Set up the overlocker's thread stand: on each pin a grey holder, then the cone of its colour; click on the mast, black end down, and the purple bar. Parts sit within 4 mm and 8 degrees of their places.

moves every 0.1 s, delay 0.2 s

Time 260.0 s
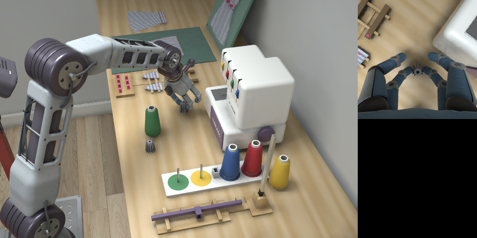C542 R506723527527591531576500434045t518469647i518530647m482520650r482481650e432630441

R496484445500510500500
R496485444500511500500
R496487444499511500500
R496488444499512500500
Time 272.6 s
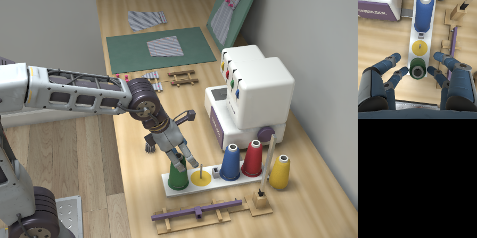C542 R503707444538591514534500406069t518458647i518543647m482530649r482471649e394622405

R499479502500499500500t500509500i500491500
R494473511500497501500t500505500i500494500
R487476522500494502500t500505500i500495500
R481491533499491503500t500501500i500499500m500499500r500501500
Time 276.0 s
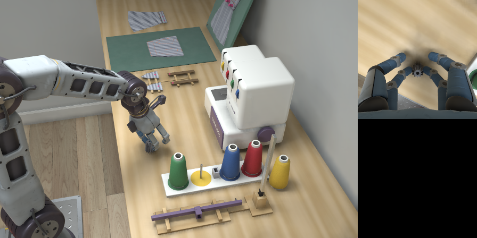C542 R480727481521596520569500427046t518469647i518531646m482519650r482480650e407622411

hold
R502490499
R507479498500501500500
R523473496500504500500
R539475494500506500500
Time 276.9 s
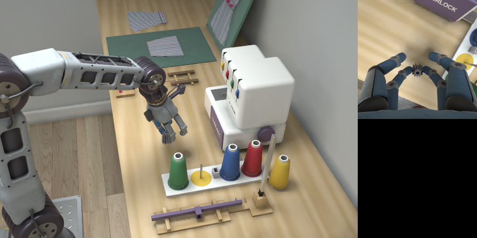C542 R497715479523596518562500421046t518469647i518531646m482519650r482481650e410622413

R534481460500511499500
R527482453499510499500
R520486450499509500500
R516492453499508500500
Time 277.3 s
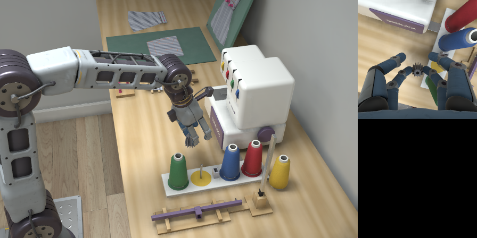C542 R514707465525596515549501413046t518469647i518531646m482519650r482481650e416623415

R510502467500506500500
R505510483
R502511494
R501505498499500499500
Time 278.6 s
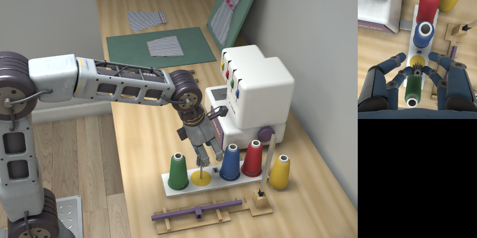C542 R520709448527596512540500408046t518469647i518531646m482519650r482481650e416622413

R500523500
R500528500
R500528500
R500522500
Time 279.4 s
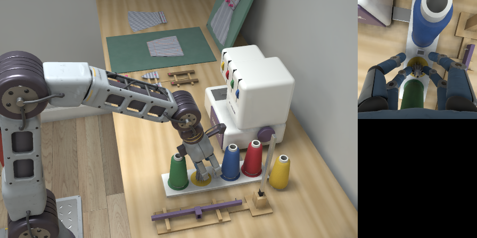C542 R520724449527596512540500408046t518469647i518531646m482519650r482481650e422623414

Rm500491498r500509498
Rm500499500r500501500
R500500500t500499500i500501500m500501500r500499500
hold
Rt500498500i500502500m500501499r500499499
Rt500498500i500502500
Rt500495500i500505500m500505499r500495499
Rt500495500i500506500m500504498r500496498
Rt500497500i500504500m500504497r500496497
R500498500t500501500i500501500m500503498r500497498
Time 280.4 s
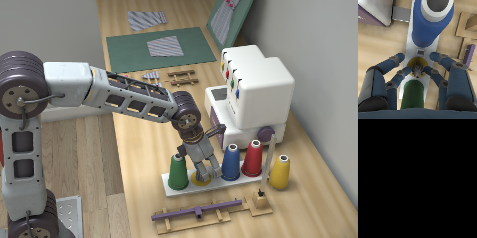C542 R520724449527596512540500408054t518465647i518534646m482523650r482476650e422623414

R500489500t500498500i500503500m500509498r500491498
R500477500t500495500i500504500m500511499r500489499
R501462500500501500500t500496500
R502451501501502499500t500499500i500501500r500496500
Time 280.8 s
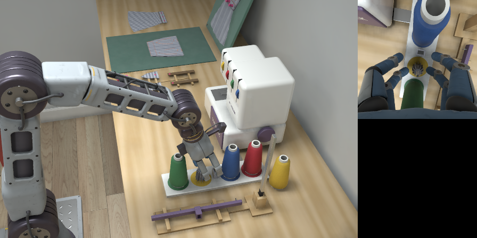C542 R520721449527596512540500408059t518463647i518538646m482530647r482470647e421623414

R507446503501503498500t500502500i500499500m500501500
R514448506501504498500t500503500i500498500
R529464512501505498500t500503500i500497500
R543483517501505498500t500503500i500497500
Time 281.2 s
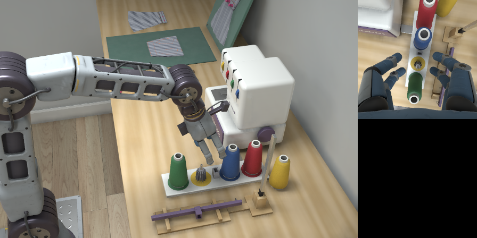C542 R522702449529595512537500407063t518461647i518540646m482536646r482464647e416622413

R553497516501505497500
R556500512501505497500t500501500
R557500504501505497500
R557501495501505497500
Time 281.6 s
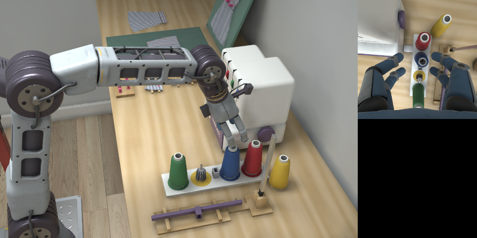C542 R540695456533594511531500405057t518464647i518537646m482536646r482464647e428625417

R554500483501505496500
R550501474500504496500
R544505471500504497500
R538511473500503498500
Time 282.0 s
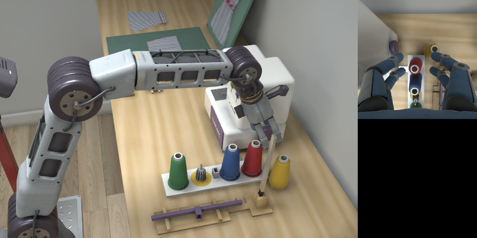C542 R563695453537592509524500403057t518464647i518537646m482536646r482464647e446631421

R524517482500502498500
R510519492
R501513500
R500506500
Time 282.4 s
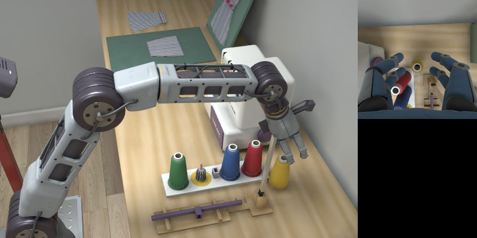C542 R576700444540591508520500402057t518464647i518537646m482536646r482464647e458637420

hold
R500500500
R500501501
R501509501
R501518501
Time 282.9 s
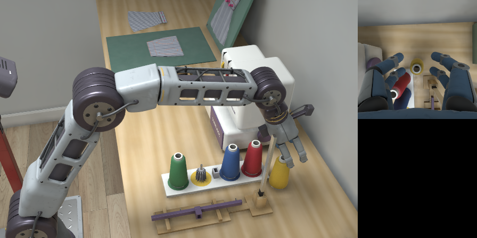C542 R576702444540591508520500402057t518464647i518537646m482536646r482464647e458637420

R501522501
R500520501
R501513501
hold
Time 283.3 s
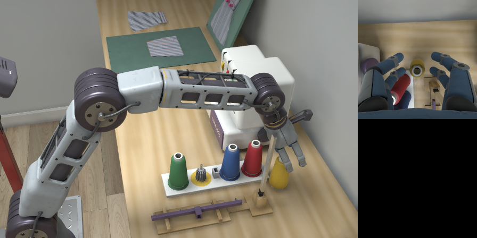C542 R576708444540591508520500402057t518464647i518537646m482536646r482464647e459638420

R500500500
hold
Rm500494500r500506500
Rm500487502r500513502
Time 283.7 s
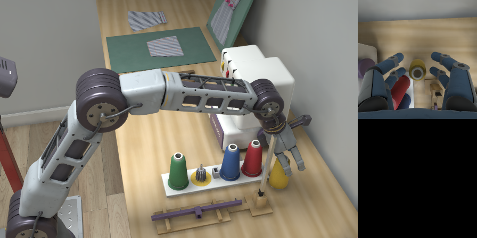C542 R576711445540591508520500402057t518464647i518537646m482536646r482464647e460638420

hold
Rm500487501r500513501
Rm500485499r500515499
Rm500485499r500516499
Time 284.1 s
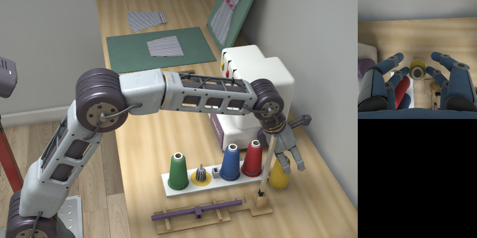C542 R576711445540591508520500402057t518464647i518537646m482526649r482473649e460638420

Rm500483498r500517498
Rr500517497
hold
hold
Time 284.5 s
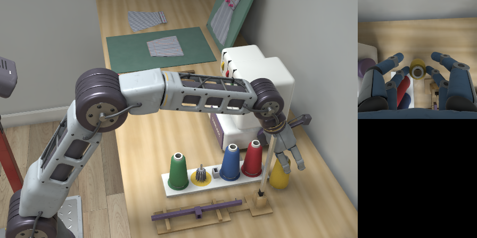C542 R576711445540591508520500402057t518464647i518537646m482525651r482475651e460638420

R500491500
R500479500
R499463500
R498453501500499500500
R495446503
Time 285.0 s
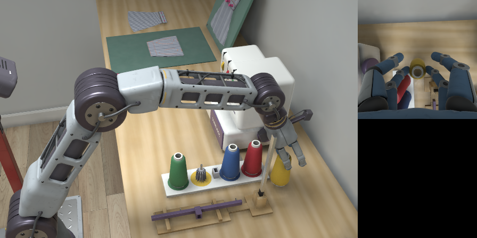C542 R576705445540591508520500402057t518464647i518537646m482525651r482475651e459637420

R493445505500499500500
R488447508500499500500
R482451512500498500500
R473461519
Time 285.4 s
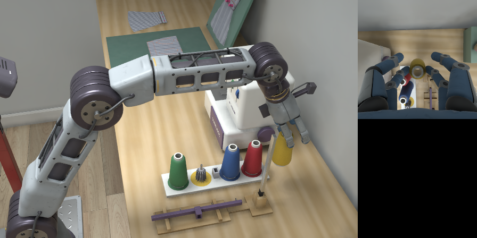C542 R574684446540591509522500402057t518464647i518537646m482525651r482475651e457636420

R464472523500498500500
R456486525
R452495521
R448500513500499501500
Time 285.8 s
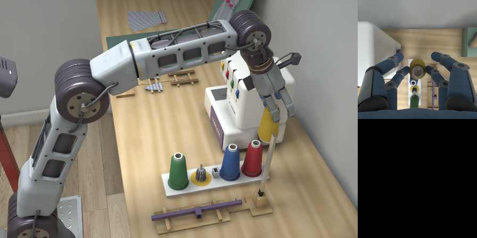C542 R562669453540591510524500403057t518464647i518537646m482525651r482475651e450633421

R446500503500498501500
R446501492500498500500
R449504484500498500500
R453513481
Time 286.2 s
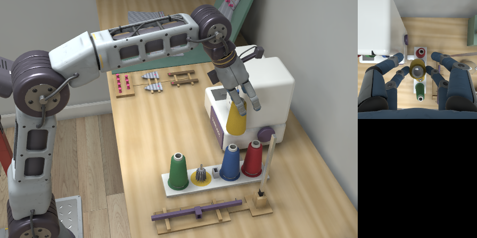C542 R541669457540591510526499403057t518464647i518537646m482525651r482475651e430625418

R460526482500499501500
R472537487500499501500
R484542492
R493536497500499501500
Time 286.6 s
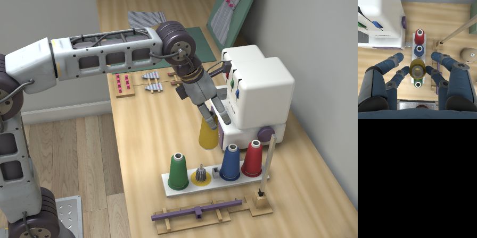C542 R523676449540591511528499404057t518464647i518537646m482525651r482475651e410622411

R497525499
R500513500
hold
hold
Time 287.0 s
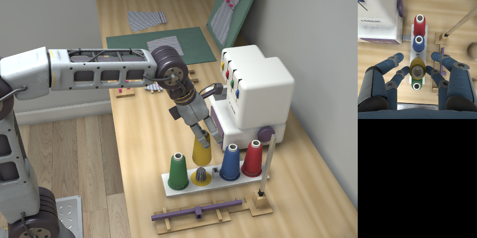C542 R520690448539591512529500404057t518464647i518537646m482525651r482475651e406622409

hold
R500508500
R500517500
R500527500
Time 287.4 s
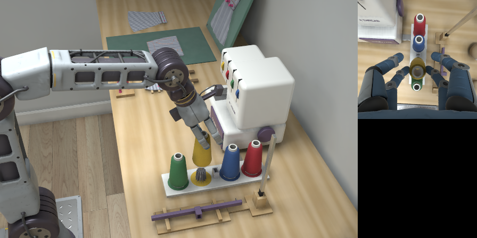C542 R520690448539591512529500404057t518464647i518537646m482525651r482475651e406622409

R500530500
R500529500
R500522500
R500515500
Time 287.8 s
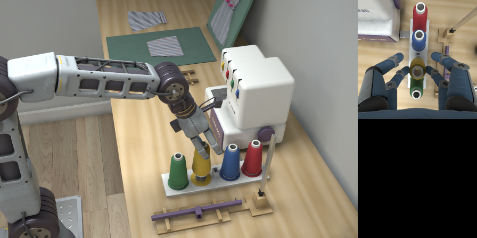C542 R520701448539591511529500404057t518464647i518537646m482525651r482475651e408622410

R500509500
R500504500
hold
hold
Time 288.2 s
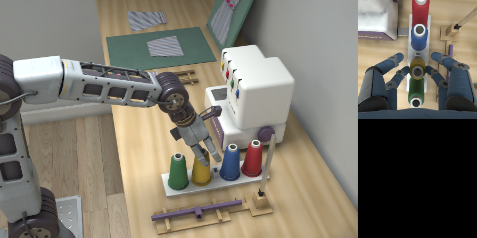C542 R520707448539591511529500404057t518464647i518537646m482525651r482475651e410622411

hold
Rm500492498r500509498
Rm500499500r500501500
Rt500499500i500501500m500501500r500499500
R500499500
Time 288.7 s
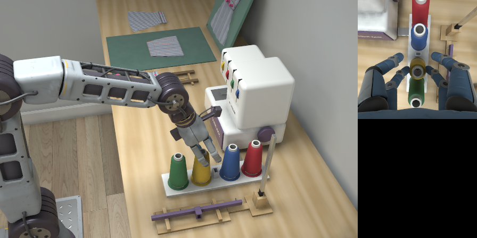C542 R520707448539591512529500404057t518464647i518537646m482525651r482475651e410622411

Rt500498500i500502500m500501499r500499499
Rt500498500i500502500
Rt500495500i500506500m500504499r500496499
Rt500494500i500507500m500503498r500497498
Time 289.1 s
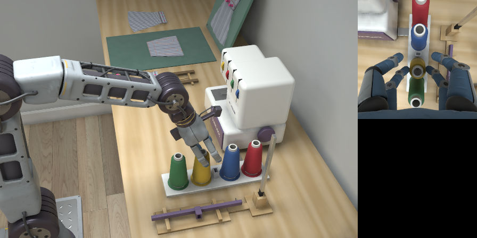C542 R520707448539591512529500404059t518463647i518537646m482527651r482473651e410622411

Ri500505500m500502497r500498497
Rt500501500i500499500m500497496r500503496
R500492500t500506500i500494500
R500481500t500509500i500490500
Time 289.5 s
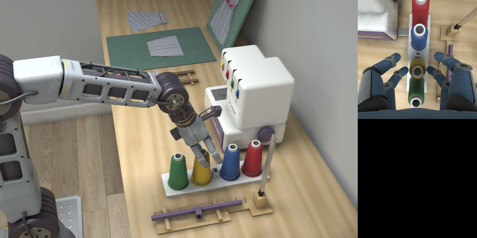C542 R520707448539591511529500404071t518457647i518544646m482529649r482471649e410622411

R503474499498496500500t500511500i500489500m500499500r500501500
R507475497496491502500t500511500i500489500
R512480496493486503500t500506499i500491499m500491498r500509498
R515487495492484504500t500501500i500499500m500500501r500500501
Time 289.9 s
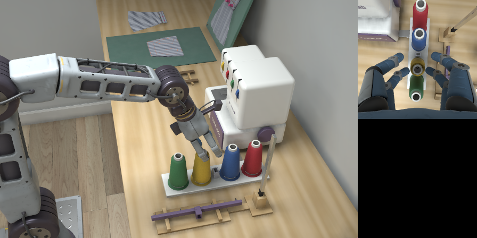C542 R520701448539591511530499405053t518466647i518535646m482526646r482474646e408622410

R516492495492483504500t500502500i500499500m500502500r500498500
R516495495493482504500t500504499i500495499m500498499r500502499
R516495496493482503500t500517494i500475492m500477491r500523491
R515496496493482504500t500500501i500498500m500502500r500498500
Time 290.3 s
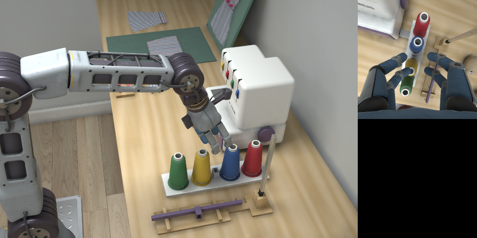C542 R526694446532594509550492414041t518472646i518529646m482524647r482476647e416622412

R514496496493482504500t500495502i500505502
R514497496494482504500t500492503m500514504r500486504
R514497496494482504500
R514497496494481504500
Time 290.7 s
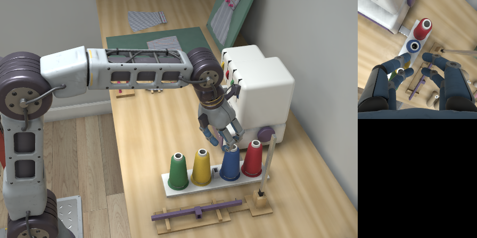C542 R532693444525597507571487431028t518477646i518521645m482520645r482480645e425624414

R514497496495481504500
R514497495496481504500
R514498496496482505500
R514497496496482505500
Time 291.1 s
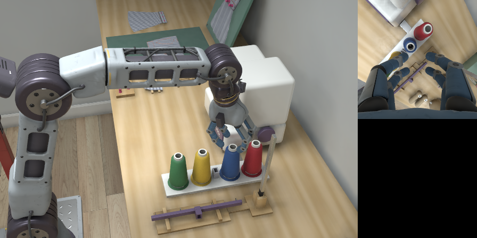C542 R537691443518598505587487453035t518474647i518525646m482526646r482474646e434626416

R515497496496481505500
R515497495496481505500
R516498495497481505500
R516497495498481505500
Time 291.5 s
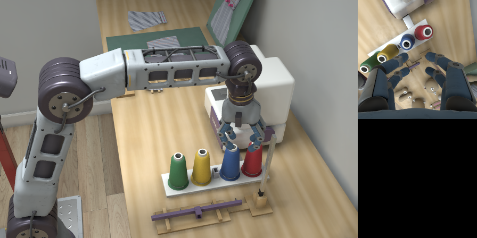C542 R543690441510599503597491478035t518474647i518525646m482526646r482474646e444630418

R517497495498482505500
R517497495498483504500
R515498495499486504500
R512498496499490503500
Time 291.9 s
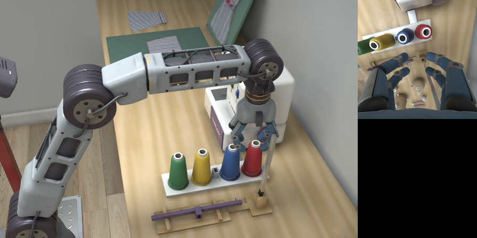C542 R549689439502600501600498505035t518474647i518525646m482526646r482474646e455635419

R508499498499494502500
hold
hold
hold
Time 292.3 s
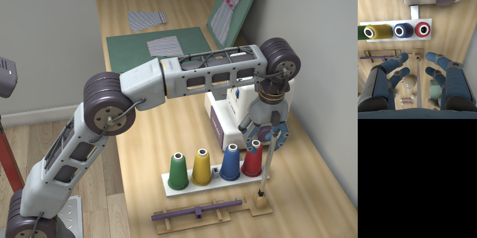C542 R554688438497600499598503521035t518474647i518525646m482526646r482474646e464641420

R501500493
R503500486
R503502482
R503504483
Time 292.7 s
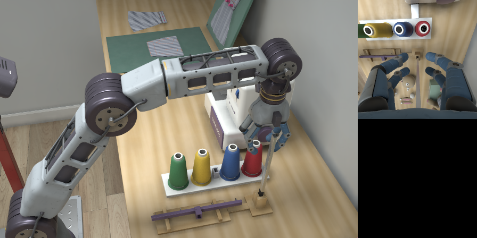C542 R555688436497600499598503521035t518474647i518525646m482526646r482474646e464641420

R502505488500501500500
R501506494
R500505498
R500502499
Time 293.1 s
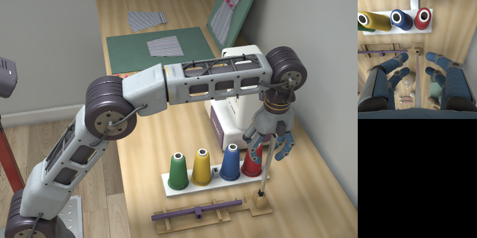C542 R556690430497600500598503520035t518474647i518525646m482526646r482474646e465641417

hold
hold
Rm500487501r500513501
Rm500482497r500518497
Rm500481495r500519495
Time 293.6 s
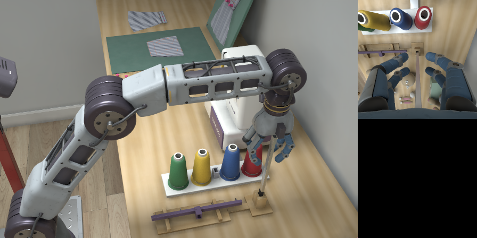C542 R556691430497600499598503520035t518474647i518525646m482526646r482474646e464641417

Rm500483494r500517494
Rm500485494r500515494
Rm500482492r500518492
hold
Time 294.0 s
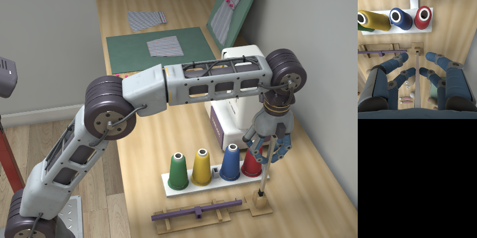C542 R556691430497600499598503520035t518474647i518525646m482510644r482490644e464641417

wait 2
R500491500
R500481500
R500473500
R497473501
R487476505
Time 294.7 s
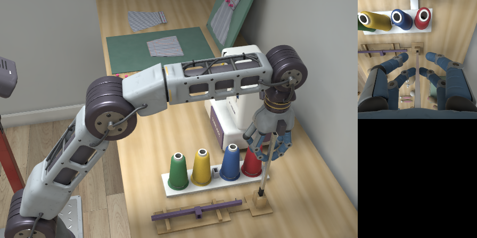C542 R556687430497600499598503520035t518474647i518525646m482509644r482491644e465641417

R473482511500500499500
R460492517
R453501520501499499500
R453508521
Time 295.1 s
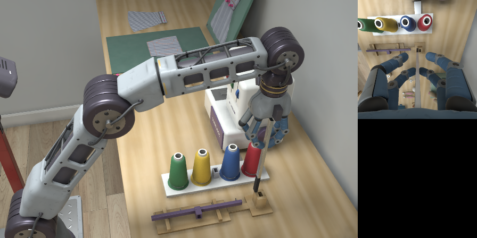C542 R551678432498600500598502520035t518474647i518525646m482509644r482491644e461639418

R456510523
R470509530500500500500
R484504536
R494501531
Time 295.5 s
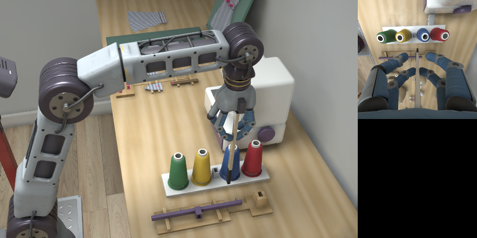C542 R532680440499600500598501521035t518474647i518525646m482509644r482491644e441629418

R497500520
R498499510
R499500507
hold
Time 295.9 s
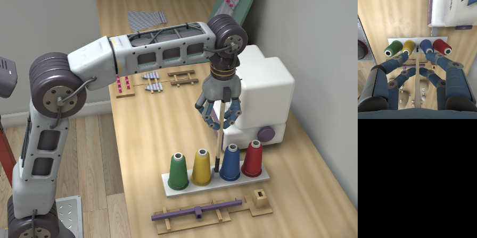C542 R527681452499600500598501521035t518474647i518525646m482509644r482491644e438628421

hold
hold
R500500500
R500501501500500499500
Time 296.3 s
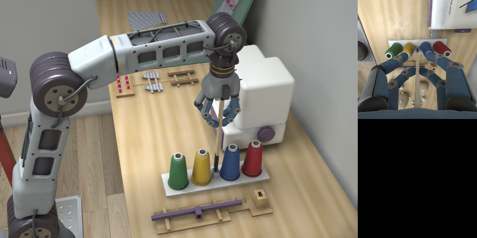C542 R527681453499600500598501521035t518474647i518525646m482509644r482491644e438628421

R499503503
R499505503499500500500
R500506502
R500506501499500500500
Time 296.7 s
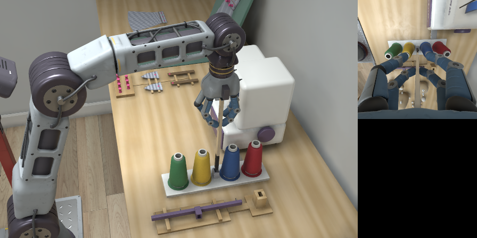C542 R527681454500600500598500521035t518474647i518525646m482509644r482491644e438628421

R500505500
R500505500
R500505500
R500506500
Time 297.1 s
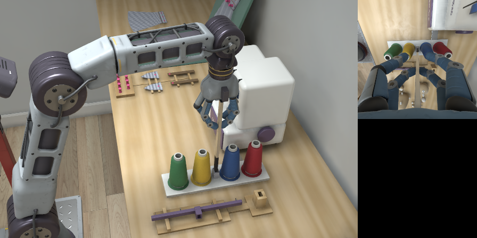C542 R526684455500600499598500521035t518474647i518525646m482509644r482491644e438628421

R500506500
R500506500
R500505500
R500505500
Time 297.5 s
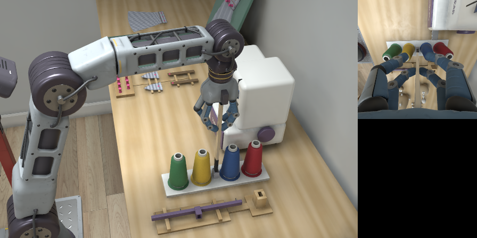C542 R526686454500600499598500521035t518474647i518525646m482509644r482491644e438628421

R500506500
R500506500
R500505500
R500503500
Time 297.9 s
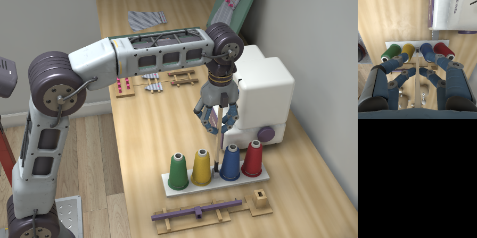C542 R526688454500600499598500521035t518474647i518525646m482509644r482491644e438628421

hold
hold
R500505500
R500509500
R501512500
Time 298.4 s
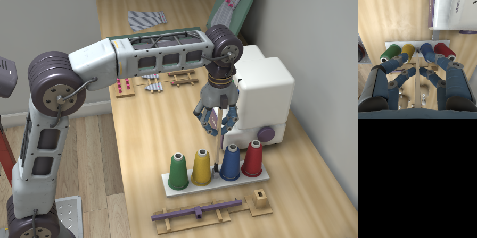C542 R526689454500600499598500521035t518474647i518525646m482509644r482491644e438628421

R501514500
R500517500
R500515500
hold
